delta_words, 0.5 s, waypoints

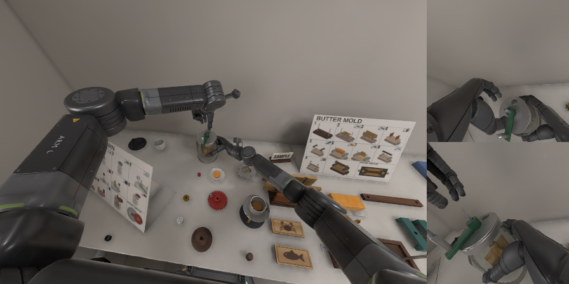R -23 567 507, -93 37 1, 1 0 100, 96, tips 15 -8 124, 21 115 118, 4 114 121, -12 112 119, -28 107 99. L -33 416 516, 1 100 0, 45 0 -89, 43, tips 15 -18 124, 23 -75 125, 6 -75 125, -10 -40 66, -21 -39 60. Base. Head 7 46. Camera 651, 0 72 69, 100 0 0

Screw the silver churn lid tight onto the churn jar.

R right 0 tipaway 0 close 4t500550499i499476506m500479503r500488503l500500501 L left 1 near 1 ccw 4 tipleft 1 open 1t501501500i500498500m500500500r500500500l500500500 B500500500 E500499
